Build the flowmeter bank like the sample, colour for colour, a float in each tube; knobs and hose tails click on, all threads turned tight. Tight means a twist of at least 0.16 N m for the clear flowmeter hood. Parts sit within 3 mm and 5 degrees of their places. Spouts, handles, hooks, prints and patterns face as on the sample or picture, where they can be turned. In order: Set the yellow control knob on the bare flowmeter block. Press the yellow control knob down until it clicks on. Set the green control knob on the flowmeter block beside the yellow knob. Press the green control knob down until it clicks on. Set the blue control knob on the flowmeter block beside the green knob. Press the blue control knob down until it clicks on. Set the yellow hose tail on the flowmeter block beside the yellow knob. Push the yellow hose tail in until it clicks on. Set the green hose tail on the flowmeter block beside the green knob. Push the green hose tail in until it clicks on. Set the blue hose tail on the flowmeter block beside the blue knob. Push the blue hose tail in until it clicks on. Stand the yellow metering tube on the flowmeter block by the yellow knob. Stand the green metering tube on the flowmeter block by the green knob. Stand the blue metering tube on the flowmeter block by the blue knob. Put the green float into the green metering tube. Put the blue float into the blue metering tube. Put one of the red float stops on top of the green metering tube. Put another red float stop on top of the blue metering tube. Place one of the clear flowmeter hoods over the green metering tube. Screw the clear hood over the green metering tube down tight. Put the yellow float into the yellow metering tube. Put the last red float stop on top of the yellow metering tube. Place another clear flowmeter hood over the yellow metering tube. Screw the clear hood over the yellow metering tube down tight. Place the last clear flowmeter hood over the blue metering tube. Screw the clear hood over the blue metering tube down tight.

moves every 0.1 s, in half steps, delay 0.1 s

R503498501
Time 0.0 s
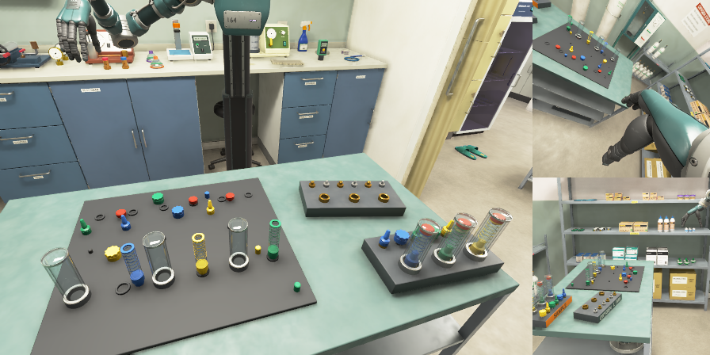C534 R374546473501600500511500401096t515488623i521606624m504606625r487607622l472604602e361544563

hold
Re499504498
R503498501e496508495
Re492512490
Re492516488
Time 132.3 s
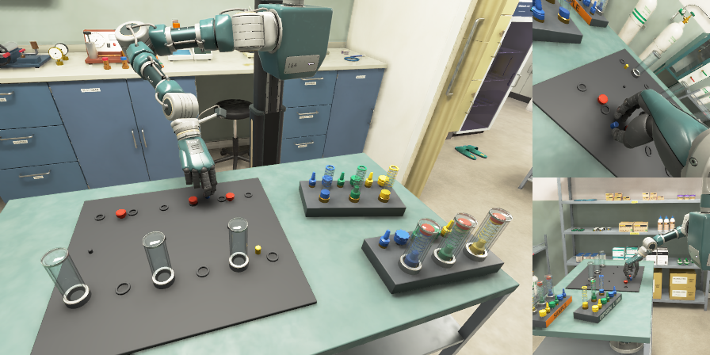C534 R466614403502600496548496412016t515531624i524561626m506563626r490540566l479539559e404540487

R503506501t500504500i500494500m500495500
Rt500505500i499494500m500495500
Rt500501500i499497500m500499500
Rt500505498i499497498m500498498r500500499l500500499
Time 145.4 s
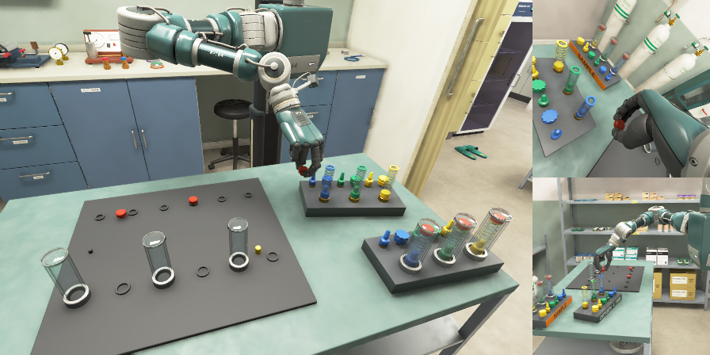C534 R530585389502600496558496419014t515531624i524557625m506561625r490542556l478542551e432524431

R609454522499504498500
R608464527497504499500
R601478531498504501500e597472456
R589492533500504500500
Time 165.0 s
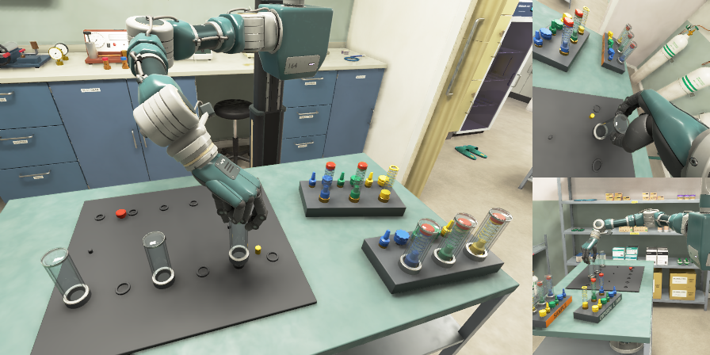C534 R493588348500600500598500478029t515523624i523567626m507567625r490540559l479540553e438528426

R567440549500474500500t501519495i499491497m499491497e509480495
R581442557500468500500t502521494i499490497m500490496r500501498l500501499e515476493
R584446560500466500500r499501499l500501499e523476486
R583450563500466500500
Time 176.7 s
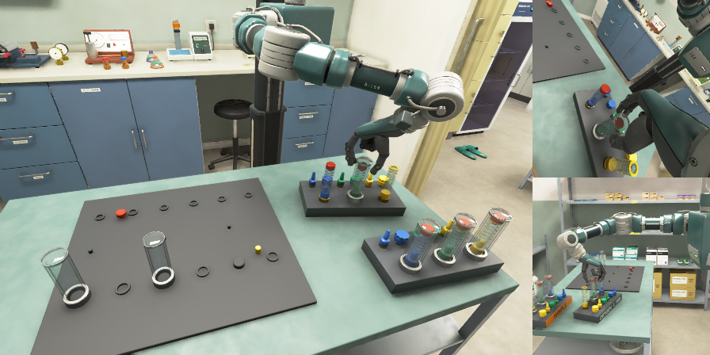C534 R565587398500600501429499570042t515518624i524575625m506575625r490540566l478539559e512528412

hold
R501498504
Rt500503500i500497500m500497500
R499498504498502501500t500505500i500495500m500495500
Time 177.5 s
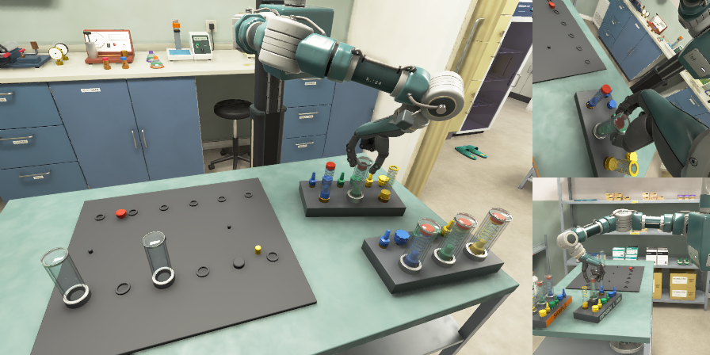C534 R564587397500600500430500571032t515522624i524569626m506569626r490540566l478539559e512524412

R501500504500508500500t501506499i499498499m500498499
R501500502500528500500t501515497i499495498m500495497r500501498l501501498
R501500502500554500500t502520496i499492498m500492497r500500497
R501498504500580500500t501514497i499493498m500493498r500500497l501501497e459506491
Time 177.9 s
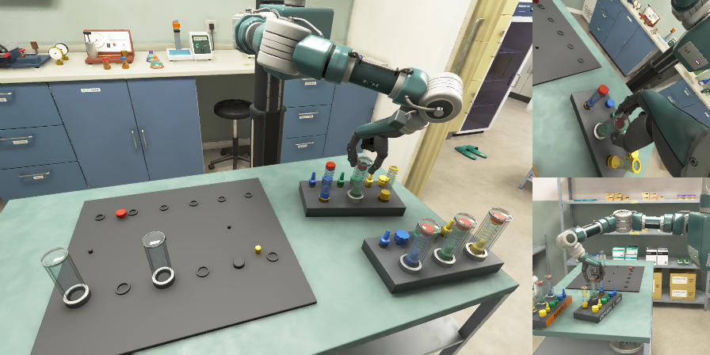C534 R564587397500600500440500580030t515524624i524568625m506568625r490541565l479539558e511525412

R499498504500598500500i499492498m500492498r500500497
R499498504500608500500t502515497r500500497l500500498
R499498503500610500500t502515496r500500497l500500498e404500490
R499498503500610500500t503518496i498491498m499491497r500500497l500500498
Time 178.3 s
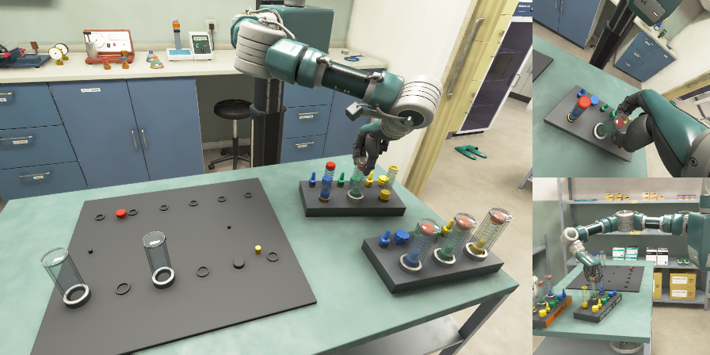C534 R564587397500600500507500600029t514524624i524567625m506568625r490540561l479540555e499527410

R501498504500610500500t504520494i498490497m499490496r500501497l500501498e399490501
R501498502499610498500l500501498
R501498502499610498500r500501498l500501498e406470515
R499498504499604498500r500501498l500501498
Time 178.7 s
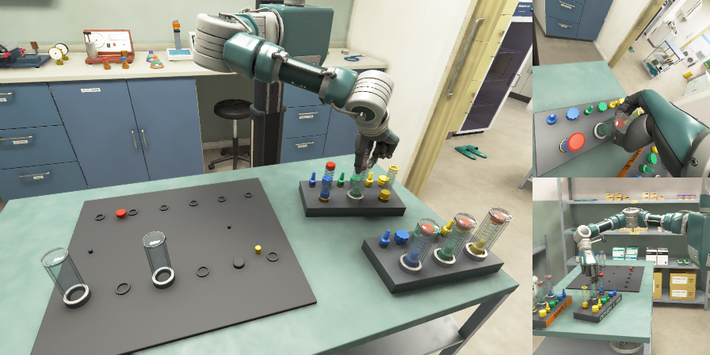C534 R564588397500600500575500566028t515524624i524567625m506568625r490541558l478541552e478524410

R501498504500598500500
R501498504500584500500e470440517
R501498504498568501500r500501499
R502498506498558501500
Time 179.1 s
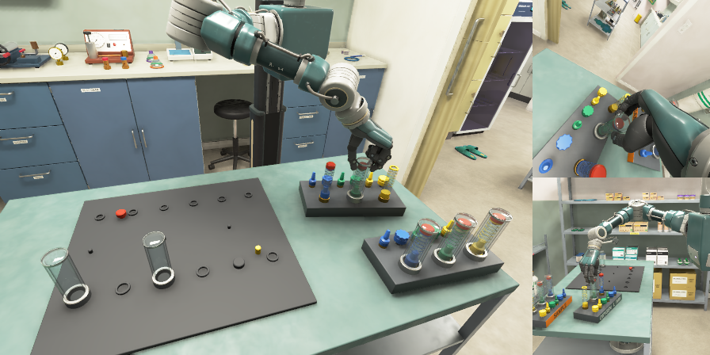C534 R564588397500600501600500506028t514525624i524567625m506568625r490542556l478542551e466514414

R502498506498554501500
R502498506500552500500e529434516
R500498506500550500500e518464509
R502498506500550500500e501504497
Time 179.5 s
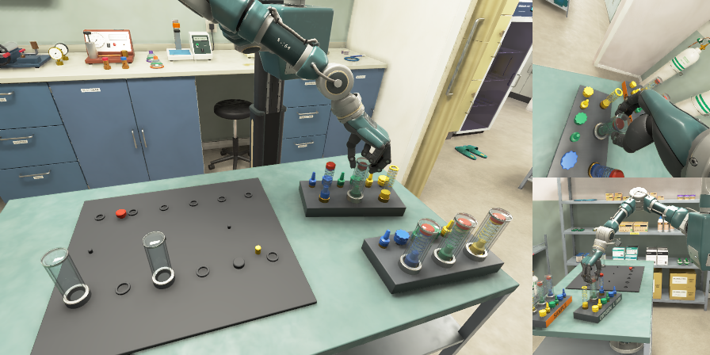C534 R564588397500600501595500468028t514524624i524567625m506568625r490543556l478542551e470500417

R502498506498550501500e492532490
R501498504498556501500e492552484
R501498504499578503500e514550480
R501498504501600502500
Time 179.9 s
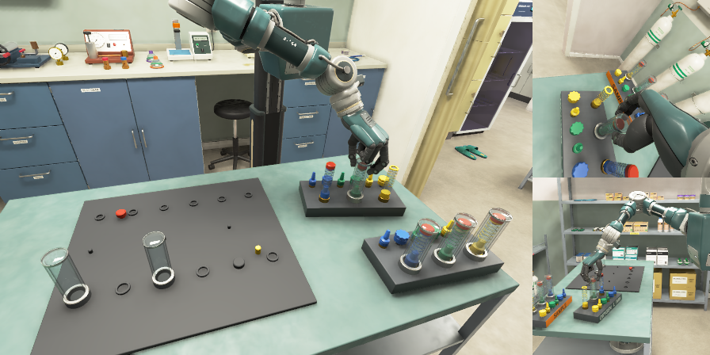C534 R564588397500600501575500434028t514525624i524567625m505568625r490543556l478542551e469504415

R501498504498610501500
R501498504498610501500e598502490
R501498504501610502500
R501498504501612502500e606506500
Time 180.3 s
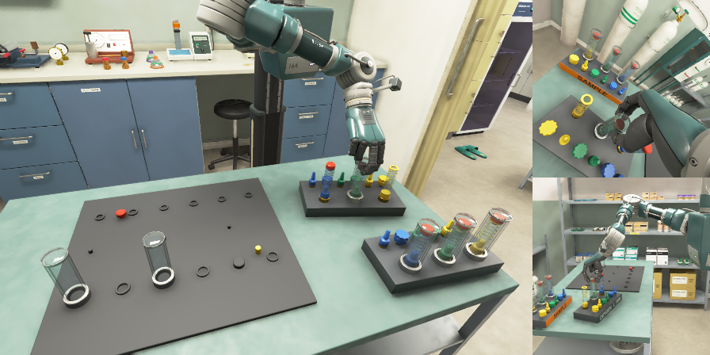C534 R564588397501600500509500400028t514525624i524567625m505568625r490543556l478542551e482508412

R501498504501612502500e601506506
R501498504501612504500e592508509
R501498504501610504500
R501498504501608502500e566522509
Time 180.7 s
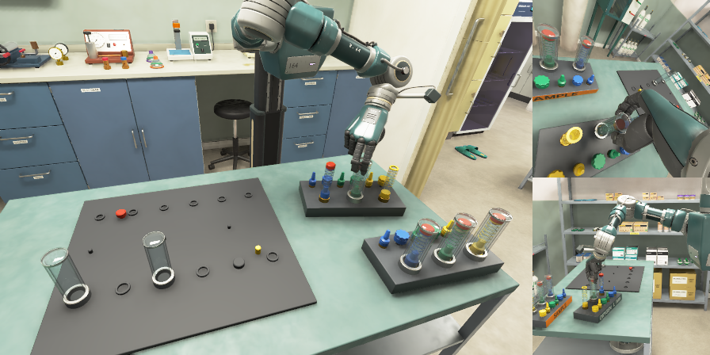C534 R564588397501600500435500424028t514525624i524567625m505568625r490543556l478542551e502509413

R502498506501598502500e555510513
R502498506501578502500
R502498506503544501500
hold
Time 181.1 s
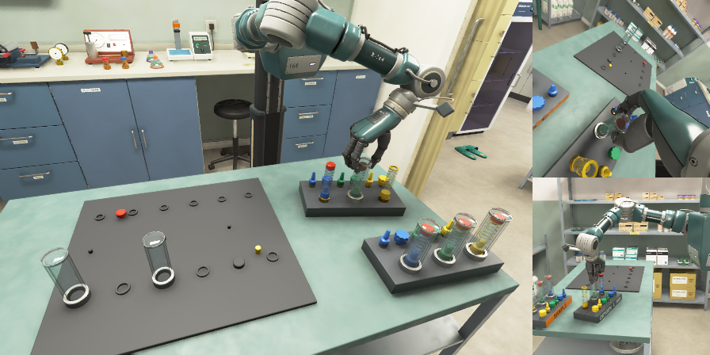C534 R564588397500600499403500477028t515525624i524568625m505568625r490543556l478542551e513512414

hold
R501498504500498500500t503517495m500491497
R501498504500496500500t501508499i499495499m500496499
R501498504500496500500t499500500i500501500m500501500
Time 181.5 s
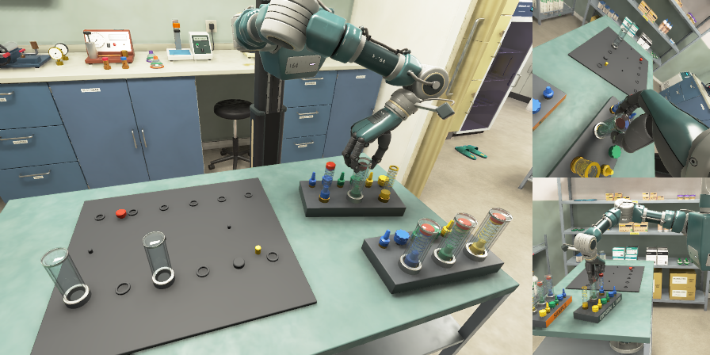C534 R564588397500600500402500478028t515525624i524568625m506568625r490543556l478542551e513513414

R501498504500492500500t500499500
R501498504500472500500t500499500i500501500m500502500e494486502
R501498504500446500500t500498500i500501500m500502500
R501498504498420501500t499496500i500503500m500503500
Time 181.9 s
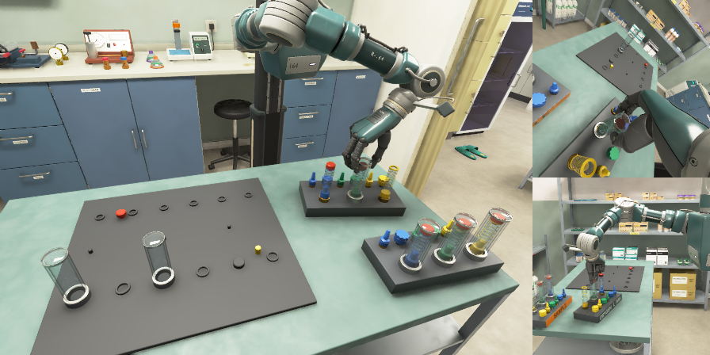C534 R564588397500600501407500464033t516523624i524570625m505571625r490543556l478542551e513511414

R501500502497402499500i500505500m500504500r500500503l501498504e452472495
R501500502499392498500i499504500r500499504l500499503
R499498503500390500500m501502500r500498507l500498505e424474494
R499498503498390501500t500499500r500499504l500499503
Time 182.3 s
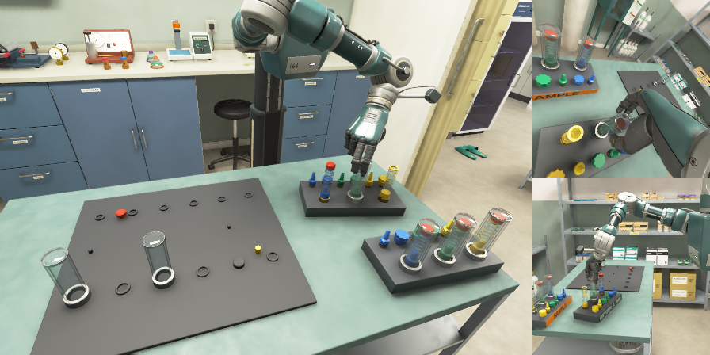C534 R564588397500600500452500412041t515519624i524575625m506575625r490542559l478541554e503505414

R501498504498390501500r500500504l500500503e408490497
R501498504500392500500r500500502l501500502
R501498502500392500500r500500502e402504504
R501498502499392498500r500500502l500500501
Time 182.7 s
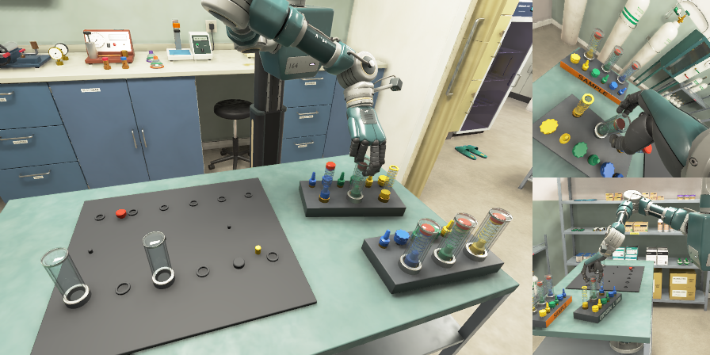C534 R564588397499600500529500404042t515518624i523576625m506575625r490541564l478540558e485503413

R501500502499396498500l500500501e428500512
R501500502500414500500r500499501l500500501e460484514
R503498501500436500500
R503498501500446500500e494484506
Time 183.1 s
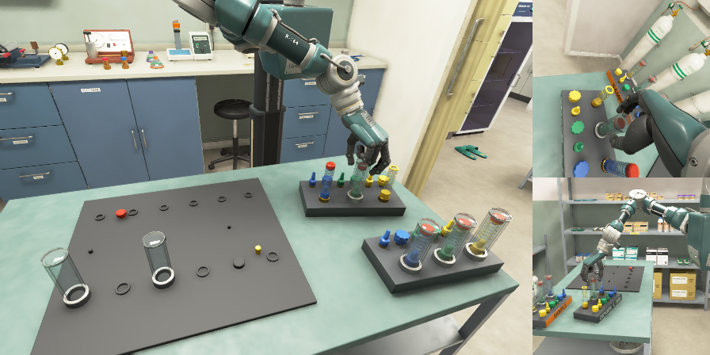C534 R564588398499600500583501444042t515518624i523576625m506575625r490540566l478539559e471502416

R500500500499448498500
R500498500499448498500e474542492
R500500500500448500500e465580484
R498500501500446500500e467596484
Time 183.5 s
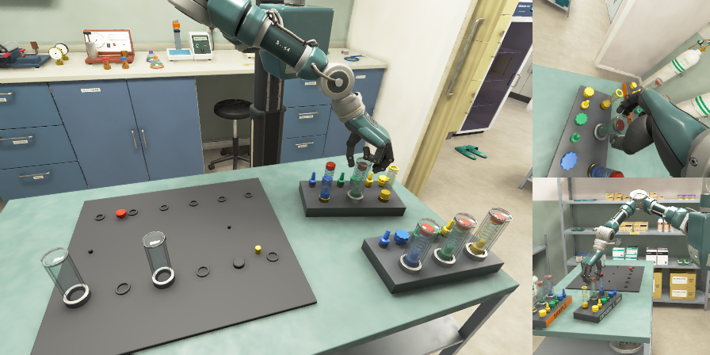C534 R565588397500600500597500478042t515518624i523576625m506575625r490540566l478540559e468503416

R499500503500444500500e478594486
R499500504498432501500e497598486
R501500502498416501500e520598485
R501500502500404500500
